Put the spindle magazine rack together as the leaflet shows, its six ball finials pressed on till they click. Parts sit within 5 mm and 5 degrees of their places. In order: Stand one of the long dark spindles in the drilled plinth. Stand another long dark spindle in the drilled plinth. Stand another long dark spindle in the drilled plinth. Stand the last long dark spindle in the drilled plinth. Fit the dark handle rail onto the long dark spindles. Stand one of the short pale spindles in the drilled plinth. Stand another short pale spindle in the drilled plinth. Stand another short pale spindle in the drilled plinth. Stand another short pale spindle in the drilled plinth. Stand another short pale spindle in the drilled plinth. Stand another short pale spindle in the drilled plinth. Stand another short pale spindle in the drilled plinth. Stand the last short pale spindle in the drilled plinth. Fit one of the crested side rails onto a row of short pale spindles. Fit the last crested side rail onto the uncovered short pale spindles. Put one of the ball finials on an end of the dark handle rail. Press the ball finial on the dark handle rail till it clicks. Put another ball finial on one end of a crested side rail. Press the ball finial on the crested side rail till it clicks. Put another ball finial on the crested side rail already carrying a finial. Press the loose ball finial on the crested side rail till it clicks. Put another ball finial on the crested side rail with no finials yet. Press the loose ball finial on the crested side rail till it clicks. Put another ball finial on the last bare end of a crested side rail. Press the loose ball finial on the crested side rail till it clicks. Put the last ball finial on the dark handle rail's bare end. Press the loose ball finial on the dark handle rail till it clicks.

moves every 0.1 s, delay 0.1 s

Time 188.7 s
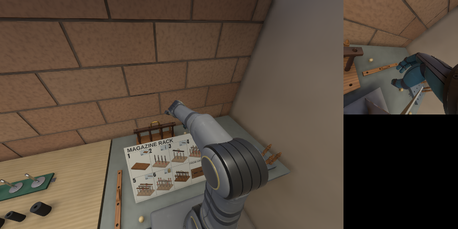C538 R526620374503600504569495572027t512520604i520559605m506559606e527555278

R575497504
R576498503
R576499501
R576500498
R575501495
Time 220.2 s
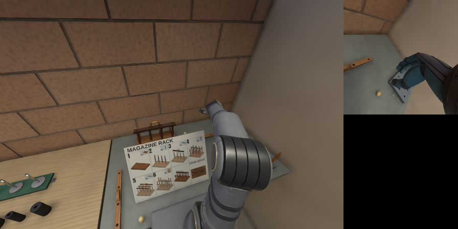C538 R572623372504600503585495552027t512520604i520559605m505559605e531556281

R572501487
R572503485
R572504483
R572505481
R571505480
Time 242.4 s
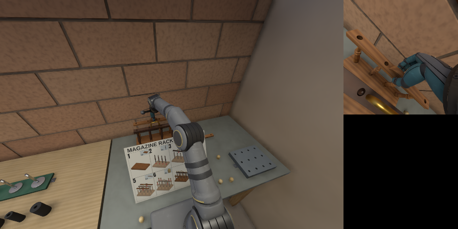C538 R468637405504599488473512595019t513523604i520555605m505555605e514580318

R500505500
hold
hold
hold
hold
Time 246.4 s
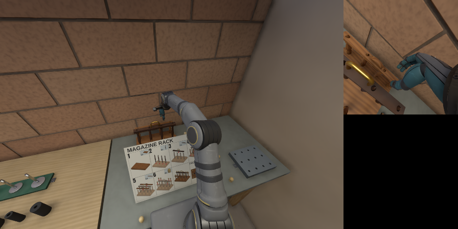C538 R487629405500600490470509595037t513515604i520564605m506564606e526572313

R574514497501501504500
R573522497501500505500
R570528497501500505500
R569533498501501505500
R566537498501501505500
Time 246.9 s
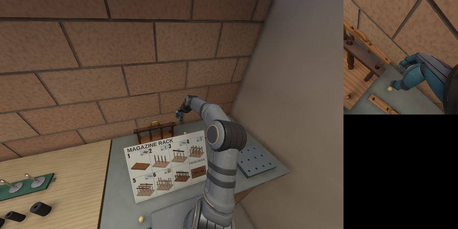C538 R516634404493599492471506595037t513515604i520564605m506564606e540569308

R563541498501501505500
R560545498502501504500
R557549498502501504500
R552552498502500504500
R545554498501500503500
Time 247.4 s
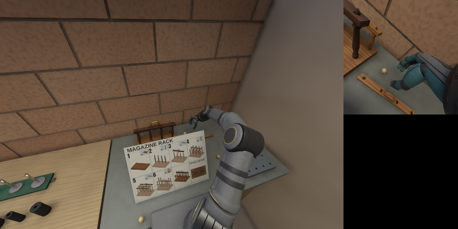C538 R540650403487599494471502596037t513515604i520564605m506564606e555575308

R531549499
R517541500
R506527500500500501500
hold
R500505500
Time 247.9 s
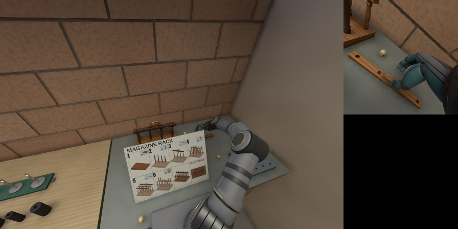C538 R552669402483598495471500596037t513515604i520564605m506564606e565587312

hold
hold
hold
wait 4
R499510500
R499520500
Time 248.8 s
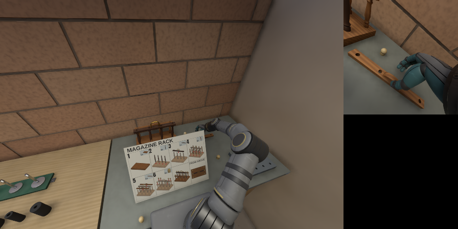C538 R552670402483598495471500596037t513515604i520564605m506564606e566587312

R499529500
R499530501t500503500i500497500m500496500
R499524500i500498500m500498500
R499516500t501508499i500496499m500496499
Rt500501500i500499500m500499500
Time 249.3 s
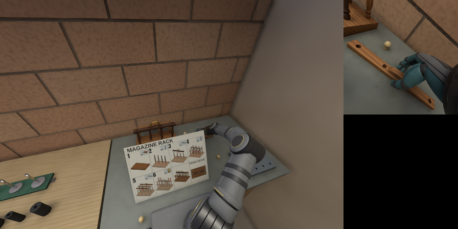C538 R551680402483598495471500596031t513518604i520562605m505561605e567593314

R500503500t500506499i500496500m500496499
Rt500499500i500499500m500499500
Rt500502500i500499500m500498500
Rt500507499i500497499m500496499
Rt500503500i500496500m500496500
Rt500500501i500496500m500496500
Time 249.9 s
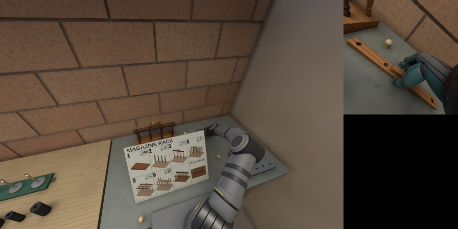C538 R552681402483598495471500596024t513522604i520559605m505558605e567593314

Rt500500501i500501500m500499500
Rt501508498i500499499m500498499
Rt501515496i499496499m500496498
Rt501516495i499494499m499494498
Ri499492498m499492497
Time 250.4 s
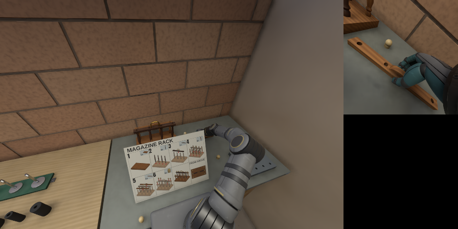C538 R552681402483598495471500596020t513524604i520557605m506557605e567593314

hold
hold
R500488500
R499476500
R495461499
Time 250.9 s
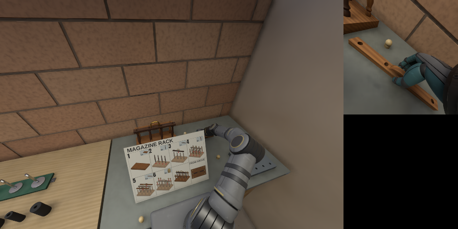C538 R552681402483598495471500596019t513525604i519557605m505556605e567593314

R490452497
R480445494
R471441491499500499500
R462441489
R457442487498500499500
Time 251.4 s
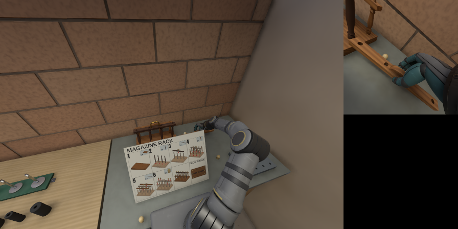C538 R547662401483598495471500596019t513525604i519557605m505556605e562581309

R452447484498500500500
R449450482498500500500
R445456478498500500500
R443461476498500500500
R441467473498500500500
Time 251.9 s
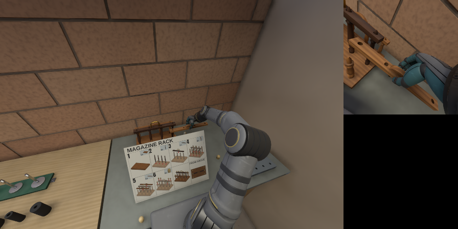C538 R526640394484599493472503596019t513525604i519557605m505556605e546565299

R439471472498500500500
R438476471498500500500
R437480470498500500500
R436487470498500500500
R435494471
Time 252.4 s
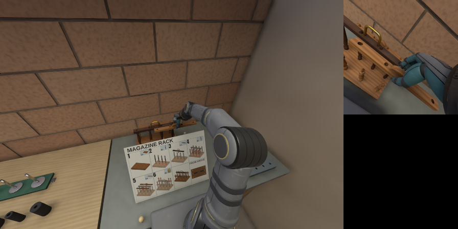C538 R504630384485598491472505596019t513525604i519557605m505556605e536559291

R436505472498500500500
R441515476
R457525482
R474529490
R489525495
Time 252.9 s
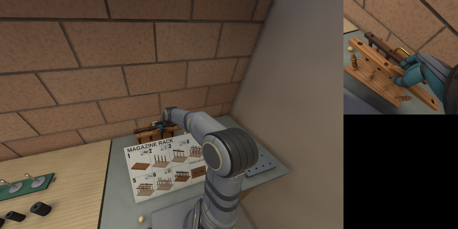C538 R480632373485598489472507596019t513525604i519557605m505556605e529558288

R497517499
R500509500
R500505501t500514496
hold
hold
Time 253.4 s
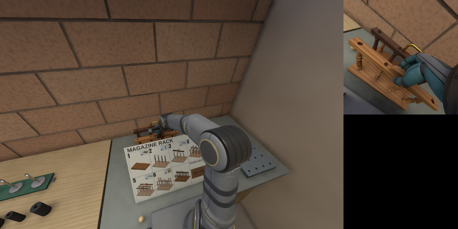C538 R477640372485598488472507596019t513525604i519557605m505556605e529559291

hold
R501499500
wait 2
R501504500
R501508499500500501500
R500513499
R500514499
